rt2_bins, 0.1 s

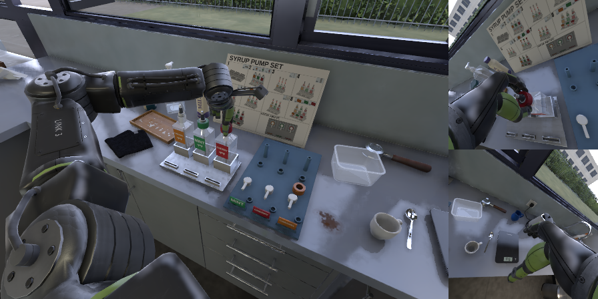R 584 -108 372, 0 0 -100, 100 0 0, 96, tips 15 -12 123, 21 106 124, 4 106 125, -13 107 122, -28 104 102. L 462 482 176, -1 1 -100, -74 -67 0, 28, tips 16 -26 124, 24 -69 125, 5 -69 125, -10 -42 57, -22 -42 51. Base. Head 48 41. Camera 79 65 578, 50 56 -66, 74 -67 0

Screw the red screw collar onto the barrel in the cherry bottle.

0 128 128 128 128 128 128 0 128 128 128 128 128 128 128 128 128 128 128 128 128 128 128 128 128 128 128 127 94 219 128 128 128 128 128 128 128 128 128 128 128 128 128 128 128 128 128 128 128 128
